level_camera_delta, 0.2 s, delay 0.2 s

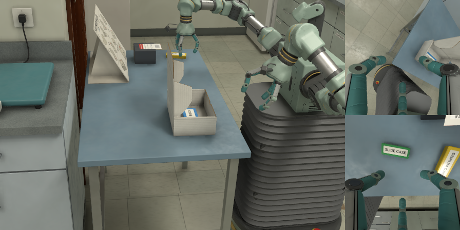R 84 777 2077, 0 100 -1, 41 1 91, 87, tips 0 -51 147, 45 26 147, -44 26 147. L 294 619 1250, -43 90 10, -86 -44 26, 81, tips 0 49 147, 42 -24 147, -42 -24 147. Base. Camera 867, 1 49 87, 100 -3 0

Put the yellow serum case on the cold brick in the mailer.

R470524614501469500501t500500500i500500500m500500500 L500500500500500500499t500501500i500501500m500499500 B500500500
